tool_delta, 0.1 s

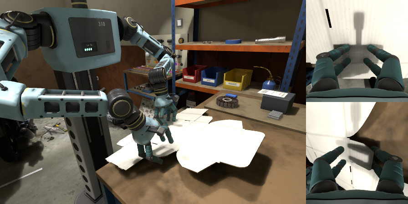R 6 356 445, 48 86 19, -53 46 -71, 59, tips 19 -37 131, 19 38 131, -19 37 131, -19 -37 131. L 48 391 688, 17 97 -17, -69 -1 -72, 37, tips 19 30 130, 19 -23 129, -19 -23 129, -19 24 129. Base. Camera 1257, -2 39 92, 100 6 0

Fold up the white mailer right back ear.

R505493496500490505499t500500500i500499500m500500500r500499500 L502498507501488500495t500498500i500500500m500500500r500498500 B500500500
